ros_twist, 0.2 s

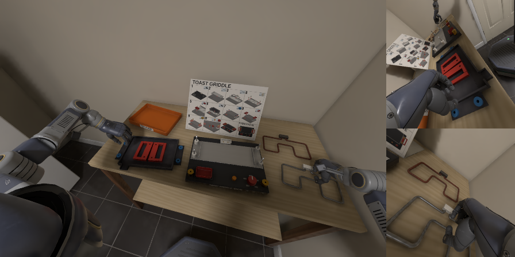R 508 -453 39, 4 -1 -100, 98 -18 4, 10, tips 18 29 106, 18 65 108, 7 43 75, -10 40 66, -22 39 59. L 474 466 71, 7 0 -100, -19 98 -1, 21, tips 15 -29 124, 21 -65 126, 4 -65 126, -12 -66 122, -28 -67 109. Base. Camera 112 18 628, 69 15 -71, 21 -98 0

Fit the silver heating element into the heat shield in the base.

right_twist: {linear: {x: -0.003, y: 0.004, z: -0.091}, angular: {x: 0.00, y: 0.00, z: 0.00}}
right_gripper: {position: 0.010}
right_thumb: {thumb_x: 0.000, thumb_y: 0.000, thumb_z: 0.000}
right_index: {index_x: 0.000, index_y: 0.000, index_z: 0.000}
right_middle: {middle_x: 0.000, middle_y: 0.000, middle_z: 0.000}
right_ring: {ring_x: 0.000, ring_y: 0.000, ring_z: 0.000}
right_little: {little_x: 0.000, little_y: 0.000, little_z: 0.000}
left_twist: {linear: {x: 0.000, y: 0.000, z: 0.000}, angular: {x: 0.00, y: 0.00, z: 0.00}}
left_gripper: {position: 0.022}
left_thumb: {thumb_x: 0.000, thumb_y: 0.000, thumb_z: 0.000}
left_index: {index_x: 0.000, index_y: 0.000, index_z: 0.000}
left_middle: {middle_x: 0.000, middle_y: 0.000, middle_z: 0.000}
left_ring: {ring_x: 0.000, ring_y: 0.000, ring_z: 0.000}
left_little: {little_x: 0.000, little_y: 0.000, little_z: 0.000}
cmd_vel: {linear: {x: 0.000, y: 0.000}, angular: {z: 0.00}}
